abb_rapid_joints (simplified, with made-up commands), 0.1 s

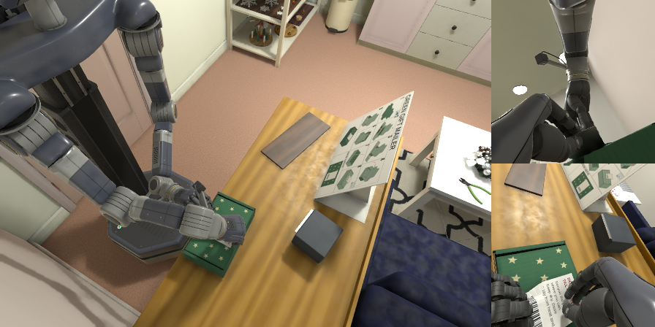R joints -1 43 -5 74 23 -98 -30, 555 -105 99, -21 -7 -97, 70 69 -20, 4, tips 15 37 124, 21 56 125, 4 57 125, -12 57 122, -28 59 109. L joints -52 9 -6 64 54 63 -49, 481 -103 97, 95 -19 -25, -27 -5 -96, 0, tips 15 -43 124, 20 -53 126, 4 -54 125, -12 -46 120, -27 -50 109. Torso joints 566. Base. Camera 721 -342 933, -23 49 -84, 88 48 3
T_ROB_R: MoveAbsJ [-1.1,42.8,-4.5,73.5,23.2,-98.1,-30.4], v10, fine, tool0;
T_ROB_R: g_MoveTo 4.5;
T_ROB_R: Set_thumb [15.2,37.1,124.1];
T_ROB_R: Set_index [20.6,56.3,125.1];
T_ROB_R: Set_middle [4.2,56.7,124.9];
T_ROB_R: Set_ring [-12.2,57.4,121.8];
T_ROB_R: Set_little [-27.8,59.5,109.4];
T_ROB_L: MoveAbsJ [-51.7,8.7,-5.9,64.5,53.8,62.6,-49.4], v10, fine, tool0;
T_ROB_L: g_MoveTo 0.0;
T_ROB_L: Set_thumb [15.0,-42.7,124.0];
T_ROB_L: Set_index [20.1,-52.7,125.8];
T_ROB_L: Set_middle [4.3,-53.9,125.1];
T_ROB_L: Set_ring [-12.2,-46.3,120.4];
T_ROB_L: Set_little [-27.4,-50.1,109.2];
Set_torso [566.2];
Set_base [0.0,0.0,0.0];

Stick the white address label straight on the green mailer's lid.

T_ROB_R: MoveAbsJ [-1.5,41.6,-4.9,72.5,22.8,-96.2,-30.6], v150, fine, tool0;
T_ROB_R: g_MoveTo 4.9;
T_ROB_R: Set_thumb [15.5,36.7,123.8];
T_ROB_R: Set_index [20.8,55.7,124.9];
T_ROB_R: Set_middle [4.2,56.8,125.2];
T_ROB_R: Set_ring [-12.2,57.9,121.8];
T_ROB_R: Set_little [-27.9,59.4,109.4];
T_ROB_L: MoveAbsJ [-51.8,8.7,-5.9,64.6,53.9,62.6,-49.5], v10, fine, tool0;
T_ROB_L: Set_thumb [16.9,-56.6,118.8];
T_ROB_L: Set_index [19.7,-41.2,121.2];
T_ROB_L: Set_middle [4.5,-49.9,123.1];
T_ROB_L: Set_ring [-12.4,-46.6,120.4];
T_ROB_L: Set_little [-27.4,-49.8,109.2];
Set_base [0.0,-0.2,0.0];
